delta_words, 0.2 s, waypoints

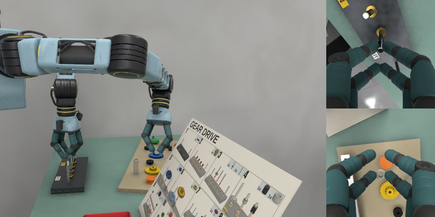R -12 286 864, -6 93 -37, -99 0 15, 11, tips 19 -14 131, 19 13 131, -19 14 131, -19 -14 131. L -314 324 894, 0 100 0, 97 0 -24, 2, tips 19 9 130, 19 -9 130, -19 -6 129, -19 5 129. Base. Camera 424, 1 17 98, 100 -3 0

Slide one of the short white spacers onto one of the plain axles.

R right 0 tipaway 0 open 1t500499500i500500500m500499499r500502499 L down 13 near 1 close 2t500491496i500515493m500510495r500490495 B500500500
